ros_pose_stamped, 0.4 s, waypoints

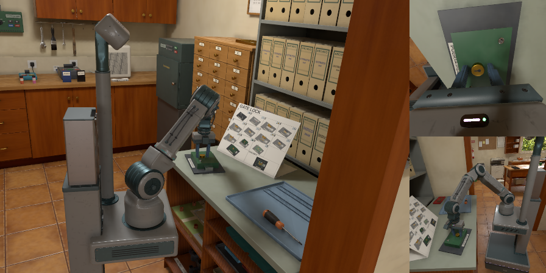R 390 446 52, 0 0 -100, 100 1 0, 42. Base. Camera -33 -1119 750, 25 91 -35, 97 -24 7
pose: {position: {x: 0.3898, y: 0.4459, z: 0.0523}, orientation: {x: -0.703, y: -0.711, z: -0.002, w: 0.001}}
gripper: {position: 0.0423}
base: {forward: 0.0000, left: 0.0000, turn_left: 0.000}

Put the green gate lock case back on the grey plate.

pose: {position: {x: 0.3898, y: 0.4445, z: 0.0619}, orientation: {x: -0.703, y: -0.711, z: -0.002, w: 0.001}}
